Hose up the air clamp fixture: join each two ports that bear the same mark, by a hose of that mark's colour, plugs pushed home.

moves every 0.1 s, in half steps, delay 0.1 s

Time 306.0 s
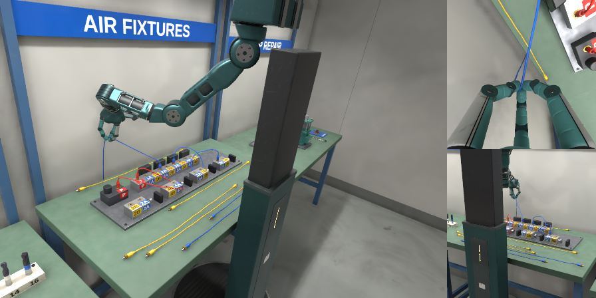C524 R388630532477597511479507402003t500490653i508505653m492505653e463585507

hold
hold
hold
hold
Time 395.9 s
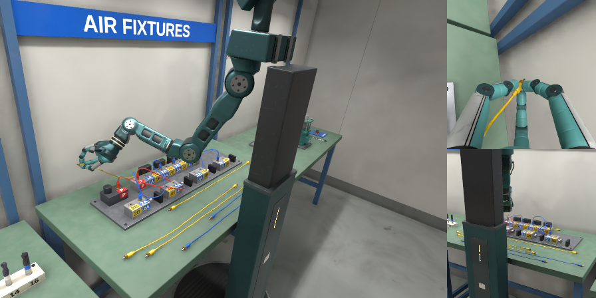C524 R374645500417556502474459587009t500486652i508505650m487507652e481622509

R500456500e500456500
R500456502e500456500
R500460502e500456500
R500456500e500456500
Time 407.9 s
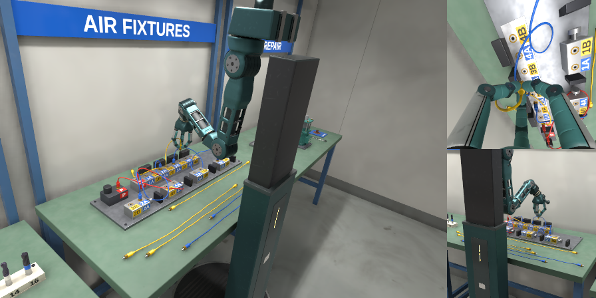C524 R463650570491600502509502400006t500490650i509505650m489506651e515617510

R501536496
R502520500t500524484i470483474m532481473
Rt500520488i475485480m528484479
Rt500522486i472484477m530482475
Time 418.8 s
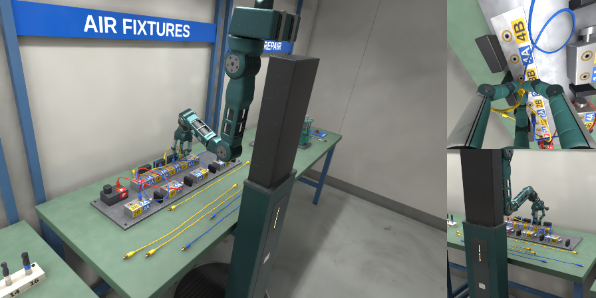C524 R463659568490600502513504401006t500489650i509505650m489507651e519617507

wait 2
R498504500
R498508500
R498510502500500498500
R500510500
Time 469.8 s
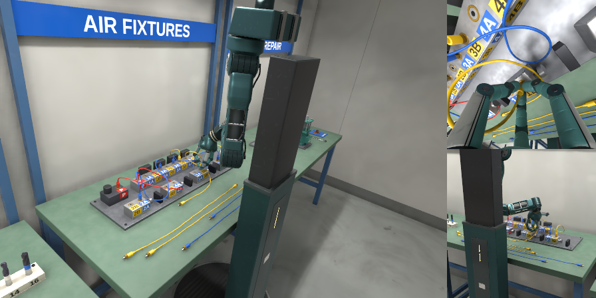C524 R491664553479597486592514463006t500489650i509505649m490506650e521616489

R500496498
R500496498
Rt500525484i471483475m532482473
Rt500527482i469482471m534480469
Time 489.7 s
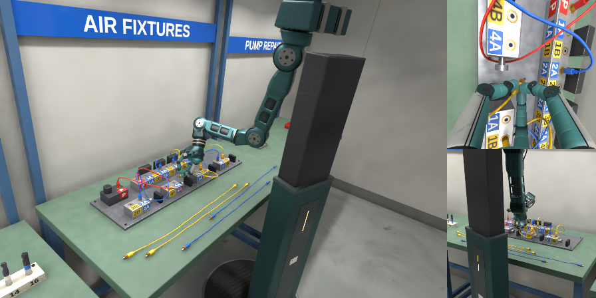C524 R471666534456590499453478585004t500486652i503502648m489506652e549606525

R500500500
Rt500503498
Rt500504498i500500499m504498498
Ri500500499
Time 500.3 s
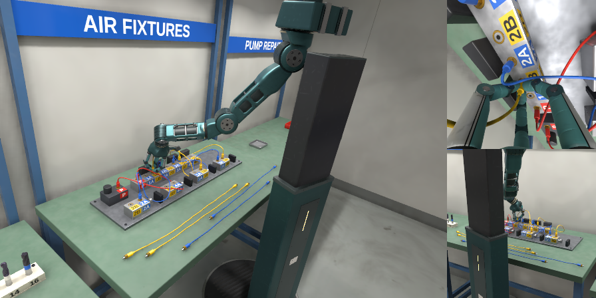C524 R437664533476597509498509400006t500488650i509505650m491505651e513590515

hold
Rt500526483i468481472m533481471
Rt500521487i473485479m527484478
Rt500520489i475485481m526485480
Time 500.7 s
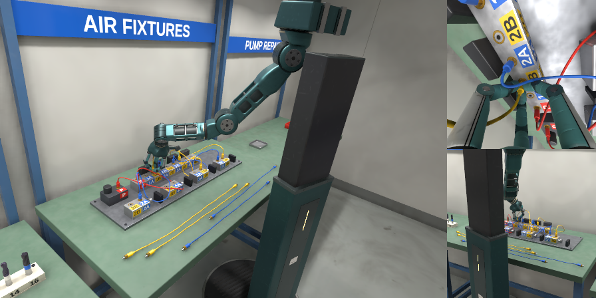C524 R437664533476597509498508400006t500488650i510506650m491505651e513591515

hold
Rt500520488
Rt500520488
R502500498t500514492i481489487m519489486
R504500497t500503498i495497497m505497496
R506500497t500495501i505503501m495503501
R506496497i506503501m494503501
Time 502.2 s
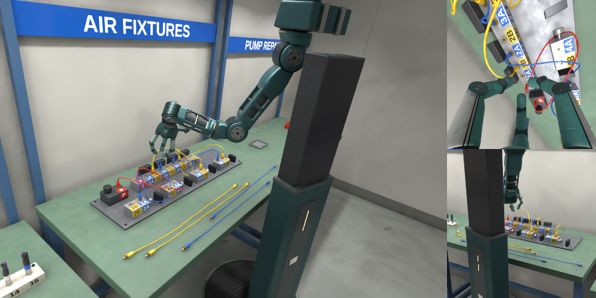C524 R448635526476597509499509400029t500475653i519511653m481511652e524597514

R614474477513458464500
R622510490517446453500t500502500
R625532498518442445500
R623538500518444443500
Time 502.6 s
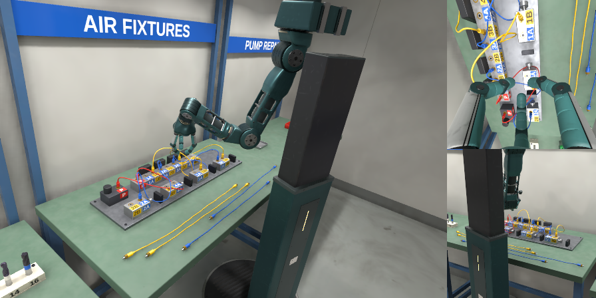C524 R473632523498599515534515407027t500478652i519511653m482511652e537603513

R621540500516446441500
R622544502516446441500
R620548503516448441500
R618552507515448439500
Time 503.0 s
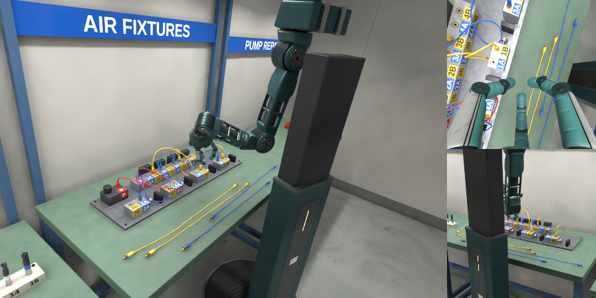C524 R499640524529590533571503429026t500479653i519511653m482511652e552607515

R613558512515448439500
R606568517513450439500
R587582526510456446500
R563594531507464454500
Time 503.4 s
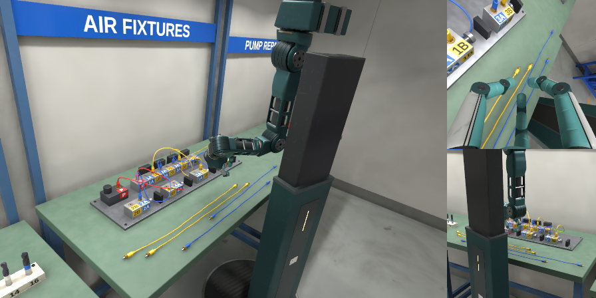C524 R523652527547568557587474458026t500479653i519511653m482511652e566608521

R541590530504476471500
R524578525502486484500
R513556516
R507536509
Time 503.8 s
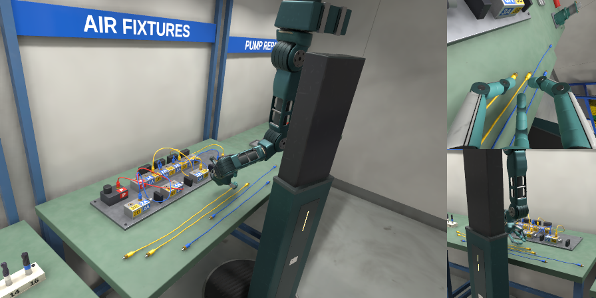C524 R531670534549555567586458471026t500479653i519511653m482511652e570607523

R503518504
R500508502
hold
R500500500
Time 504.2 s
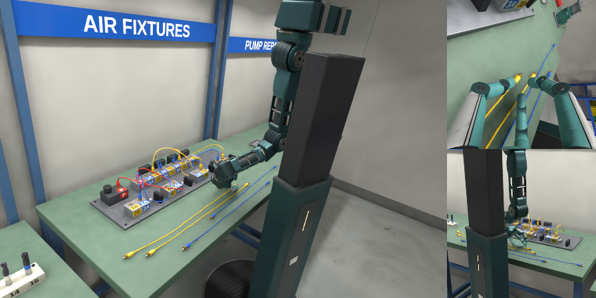C524 R531673535549556567586459471026t500479653i519511653m482511652e570607523

R500500500
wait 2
R508510513500498498500
R514520524500496498500
R518524528
R515522522
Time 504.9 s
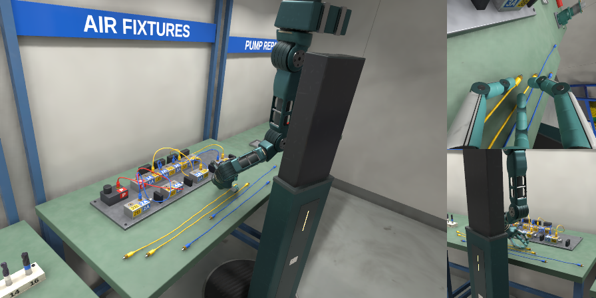C524 R533675537549556567586458472026t500479653i519511653m482511652e571607524

R508516513
R503508506t500504500i497498500m502499500
R502506502t500505500i495497500m504498500
R502506502
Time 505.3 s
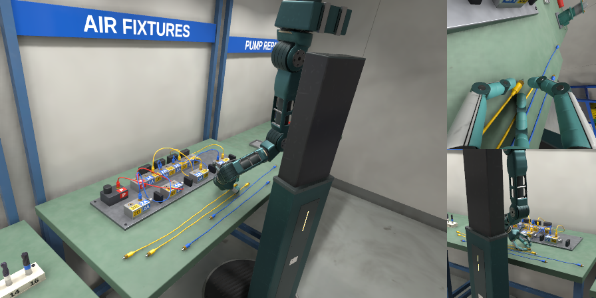C524 R535678540549556567586458472025t500480652i519511653m482510652e573607524

R500506502t500504500i495497500m504498500
R498506502m504498500
Rt500502499i497498498m502499499
Rt500506498i493496496m507496497
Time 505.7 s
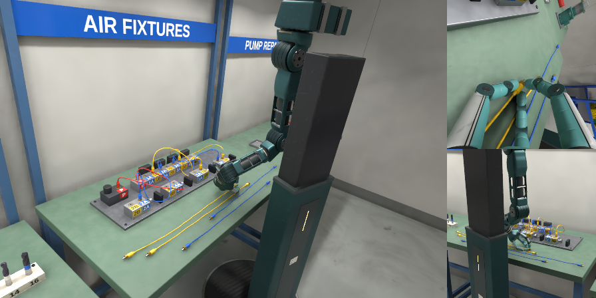C524 R535679540549556567586458473014t500486652i513507653m486508652e573607524

Rt500509496i489494494m511494494
hold
R498500502
R498496502t500508496
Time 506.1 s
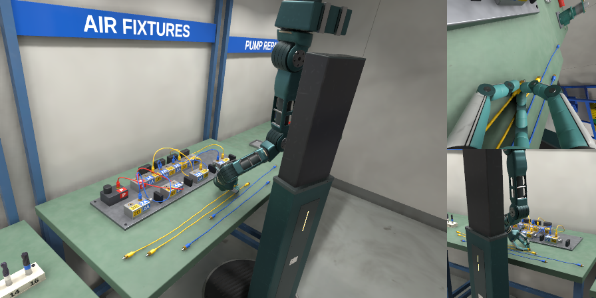C524 R535679540549556567586457473005t500487652i504502648m487507652e573607524

R498486502
R500472502
R500464500t500505498i502501501m507496497
R500464500
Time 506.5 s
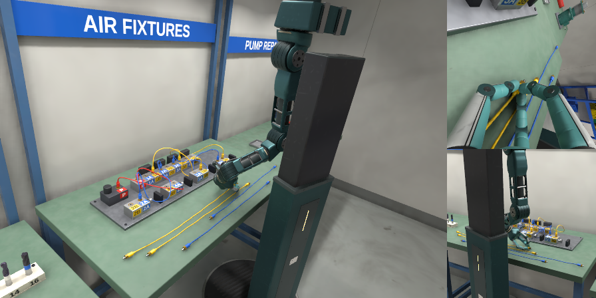C524 R535676540548556567586458473004t500487652i503502647m487507652e574607525

R500470500t500504498i503502502m505497498
R500480500t500504498i503502502m504497498
R500490500
R500496500
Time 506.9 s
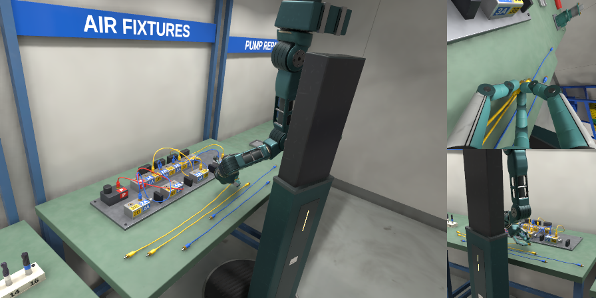C524 R535670540548556567587458472006t500487652i505503649m487508652e576606526

hold
hold
R504474497499504504500
R508444497497508508500
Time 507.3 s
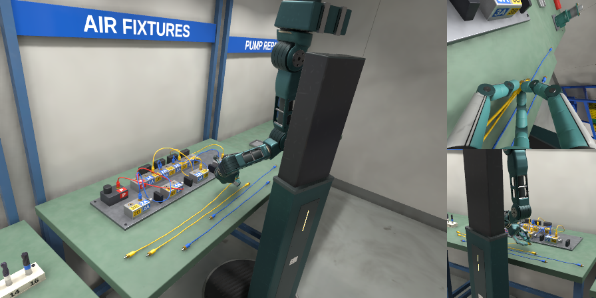C524 R535669540549556567587458472007t500487652i507504650m487508652e576606526

R516414498494518517500
R520396499489530524500i499500500m506496497
R506390511485546533500t500505498i498499499m507496496
R484400527481558537500t500506497i497498498m509495495
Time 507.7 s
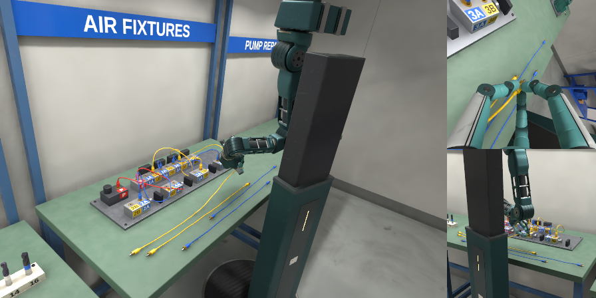C524 R538651539549567555586468461007t500487652i507504650m487508652e583605529

R462432546479562537500t500507497i497498498m510495495
R448466560479560535500t500508496i496498497m511494494
R437510578482550531500i497498498
R429548591486536526500
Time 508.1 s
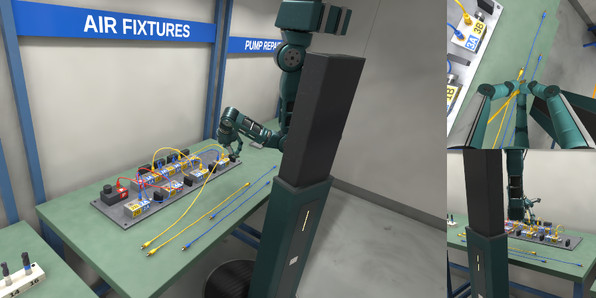C524 R530639548546586521569481431004t500487652i503502647m487507652e580606519

R435574592488522518500
R445584583492514513500
R462584558494508511500
R478576531497504508500
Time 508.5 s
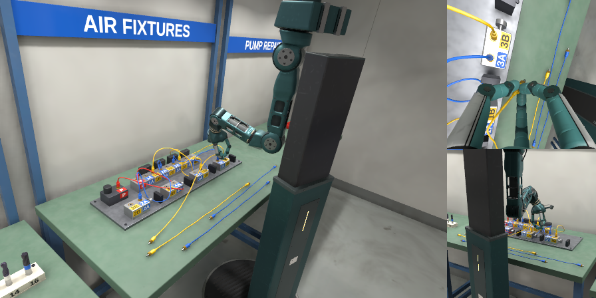C524 R517654565538592507559481422004t500487652i503502647m487507652e565608519

R488560512
R492542503
R496524499t500507497i500500501m509495495
R498512500t500504498i503502502m505497497
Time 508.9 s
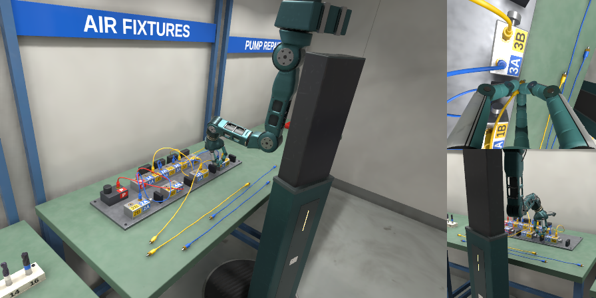C524 R514665568536593506559482421004t500487652i503502647m487507652e563608520

R498504500t500503499i504503503m504498498
hold
Rm505497498
hold
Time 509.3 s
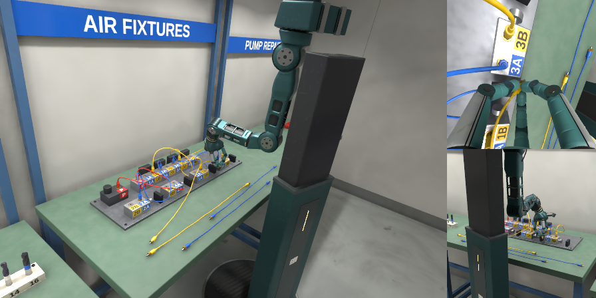C524 R514666568535593506559482421007t500487652i507504650m487508652e563608520

hold
R498502500i501501500m504498498
R496506501498502500500
R494508499t500503499
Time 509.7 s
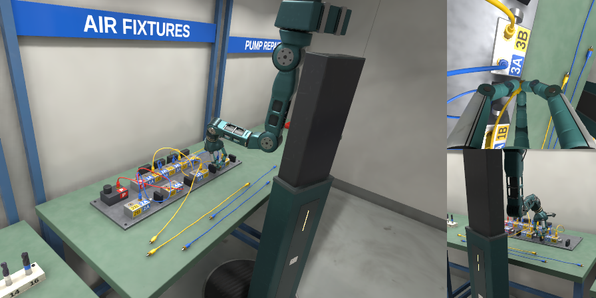C524 R514667568535593506559482421008t500487652i507504650m487508652e563608520

R496506499
R494508499
R494510499
R493510497m503499499
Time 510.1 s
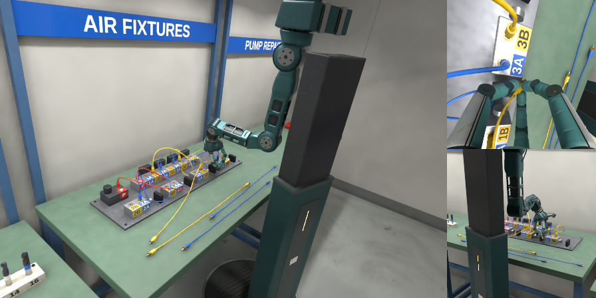C524 R513667568536593505559482421008t500487653i508505650m487507651e562607521

R492510497m502499500
Ri501501500m501499500
hold
Ri499499500
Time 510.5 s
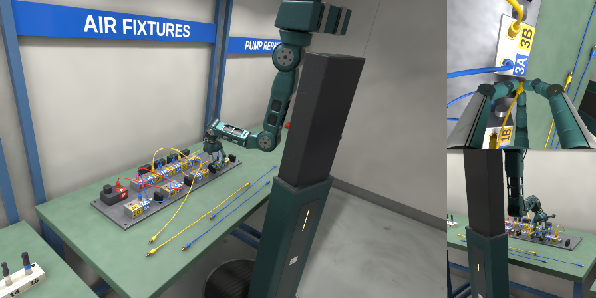C524 R512668568536593505558482421010t500486653i510506651m487507652e561608521

R499502496t500503498i498498499
Rm501500500
hold
Rt500502499i498498499m501500500
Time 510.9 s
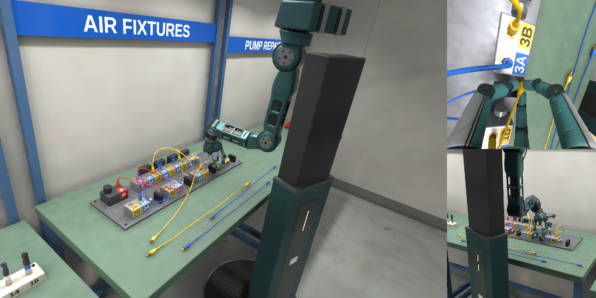C524 R513669567535593505559482421010t500487652i511506651m487507652e561608521

Ri498498499m502500499
hold
Rm502500500
R498502500m502501500
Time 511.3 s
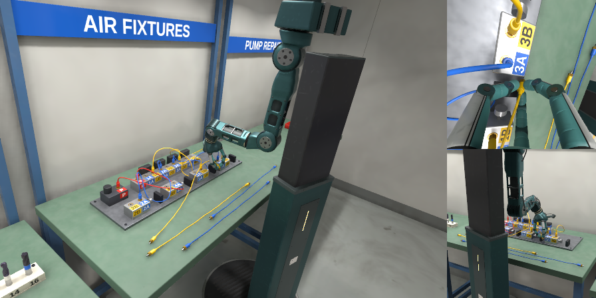C524 R512669567535593505559482421010t500487652i511506652m487507652e561608521

Rm502501500
Rt500501500m502501499
Rm502501499
Rm502501499
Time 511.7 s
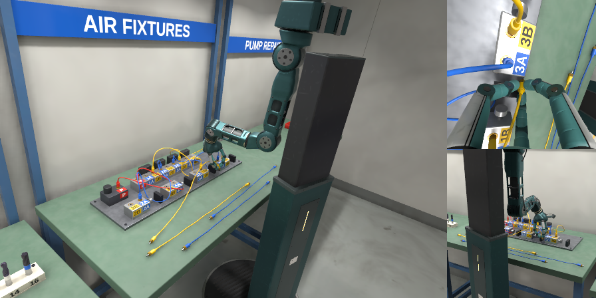C524 R512669567535593505559482421011t500487652i511507652m487507652e561607521

Rm502501500
Rm502501500
Rt500506497i490494494m508498496
Rt500516491i478487484m520490487
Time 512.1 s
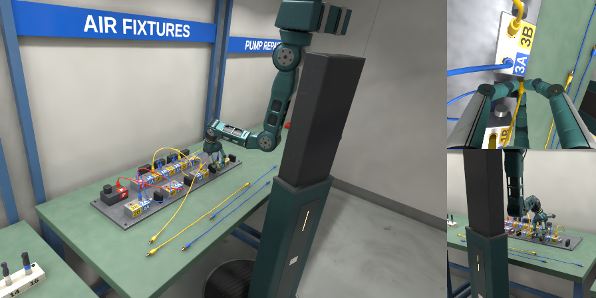C524 R512669567535593505559482421011t500487652i511507652m487507652e561607521

Rt500526483i467480470m532483474
Rt501529480i463478464m536481469
Rm535482469
R500498500i464479465m535482470
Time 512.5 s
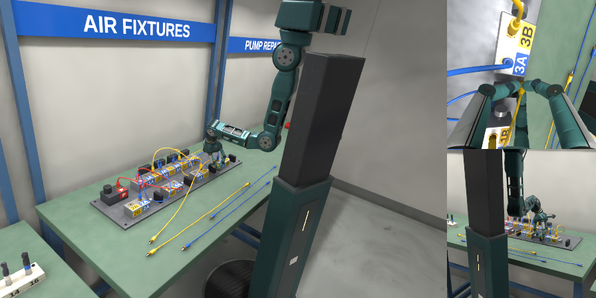C524 R512669567535593505559482421006t500489651i509505650m489506651e561608521

R502492500t501528481m535482470
R508478501t501527481i465479466m535483471
R514458500t501522486i470482474m529487478
R512428498t501519488i473484478m526489482
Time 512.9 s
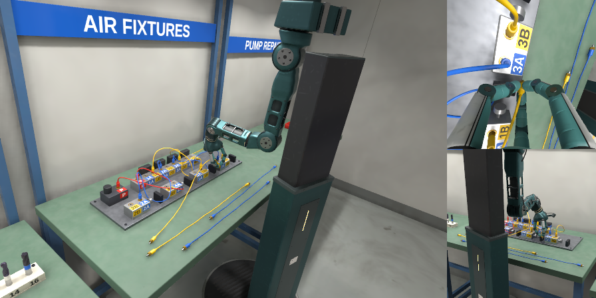C524 R513666568535593505559482421006t500489651i509505650m489506651e562608521

R505402491500504502500t501519488m526489482
R499380478501510504500t501522486i470482474m529487479
R490370471501516508500t501525484i467481470m532485475
R474368477502522516500t501528481i465479465m535484470
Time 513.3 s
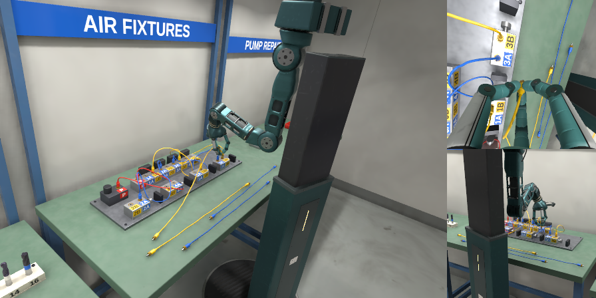C524 R514644565533594504556484418006t500489651i509505650m489506651e562608520

R457380496503530524500t501528481m536484470
R428412531506536529500t501528481i464479464m536484470
R402452561507542533500t501528481m536484470
R392494577507544533500t501527481m536484470
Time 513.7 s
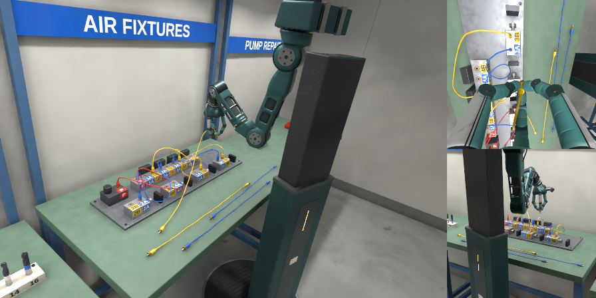C524 R502623566515599502538496408006t500489651i509505650m489506651e550606526

R395530580507542531500t500529479i466480468m535480468
R408566574506534527500
R426592561505528523500
R448606544505520518500
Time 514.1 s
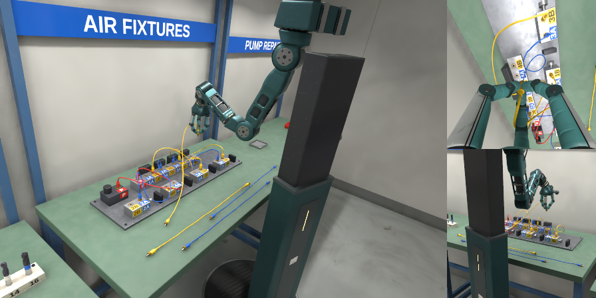C524 R481631582495600504511505401005t500490651i508505650m489507651e539603533

R468608527502514514500
R485598510
R500580500
R505556495
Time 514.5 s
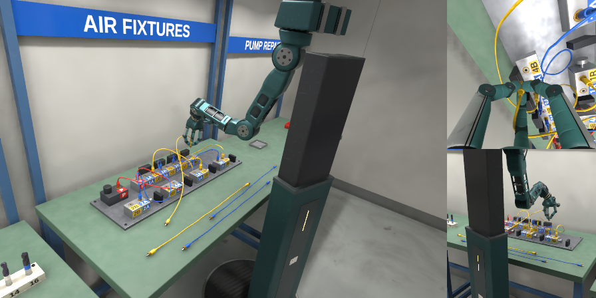C524 R475652587488599506502506400005t500490651i508505650m489507651e539602534

R507536495t500528480i467481470m535480468
R503518495t500523486i473484478m529483477
R502508498t500520488i476486482m526485481
Rm526485480
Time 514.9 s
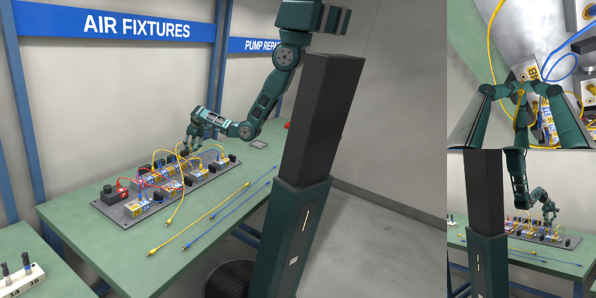C524 R475658586488599506502506400006t500489651i508505650m489507651e540603533

hold
hold
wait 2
R502502502500488498500
R505506503500480498500
